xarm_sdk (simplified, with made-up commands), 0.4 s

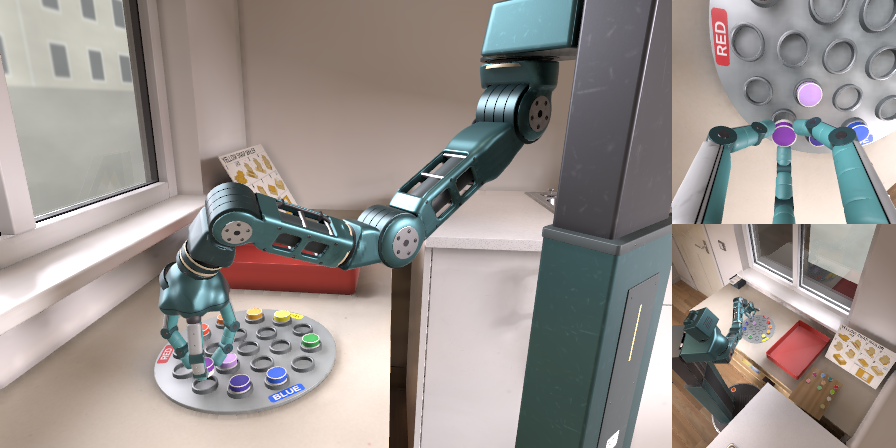R 169 582 871, 0 0 -100, -80 -60 0, 25, tips 0 -21 152, 18 10 153, -18 10 152. Base. Camera -394 735 1239, 79 -55 -27, -58 -82 -1
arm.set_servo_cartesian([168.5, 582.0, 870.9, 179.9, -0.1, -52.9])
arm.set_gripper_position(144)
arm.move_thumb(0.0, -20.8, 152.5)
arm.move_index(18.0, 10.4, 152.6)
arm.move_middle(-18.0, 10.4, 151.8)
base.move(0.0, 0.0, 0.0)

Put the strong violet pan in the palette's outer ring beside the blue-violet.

arm.set_servo_cartesian([170.0, 581.6, 851.2, 179.9, -0.2, -52.9])
arm.set_gripper_position(57)
arm.move_thumb(0.0, -12.6, 149.3)
arm.move_index(8.9, 2.3, 147.6)
arm.move_middle(-9.8, 5.2, 147.8)
base.move(0.1, 0.0, 0.0)
